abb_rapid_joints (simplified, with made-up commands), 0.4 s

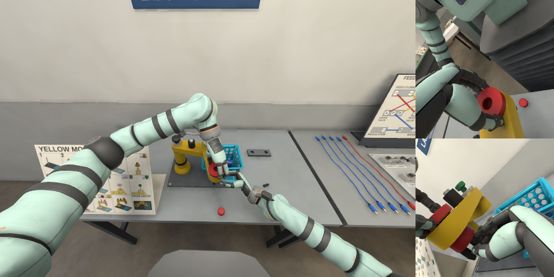R joints 11 42 -42 114 134 -5 -4, 384 -39 162, -2 100 3, 100 2 -6, 6, tips 11 26 105, 20 44 105, 4 45 105. L joints 73 27 -53 90 145 -113 -32, 375 -17 238, 1 0 -100, 82 57 1, 45, tips 13 -10 104, 20 -67 105, 5 -69 105. Torso joints 300. Base. Head 2 40. Camera 114 1 633, 72 2 -70, 3 -100 0
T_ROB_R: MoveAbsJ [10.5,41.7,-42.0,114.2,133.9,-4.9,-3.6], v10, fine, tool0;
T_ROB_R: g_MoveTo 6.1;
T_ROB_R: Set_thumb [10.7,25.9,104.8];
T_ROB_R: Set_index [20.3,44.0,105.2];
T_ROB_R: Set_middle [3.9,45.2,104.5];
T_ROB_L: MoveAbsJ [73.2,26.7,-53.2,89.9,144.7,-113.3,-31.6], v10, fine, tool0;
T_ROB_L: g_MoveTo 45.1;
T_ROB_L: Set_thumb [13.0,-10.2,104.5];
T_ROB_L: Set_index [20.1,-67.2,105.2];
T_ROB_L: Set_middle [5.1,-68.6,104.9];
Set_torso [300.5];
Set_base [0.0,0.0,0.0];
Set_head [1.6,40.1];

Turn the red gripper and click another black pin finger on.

T_ROB_R: MoveAbsJ [12.3,43.7,-43.5,116.3,133.7,-2.1,-2.7], v30, fine, tool0;
T_ROB_R: g_MoveTo 0.1;
T_ROB_R: Set_thumb [17.2,49.1,96.0];
T_ROB_R: Set_index [17.9,34.2,100.8];
T_ROB_R: Set_middle [4.1,36.5,99.9];
T_ROB_L: MoveAbsJ [72.9,26.6,-53.2,89.8,144.6,-113.3,-31.9], v10, fine, tool0;
T_ROB_L: g_MoveTo 30.2;
T_ROB_L: Set_thumb [14.0,-38.6,98.4];
T_ROB_L: Set_index [18.8,-54.8,103.3];
T_ROB_L: Set_middle [5.2,-56.4,102.6];
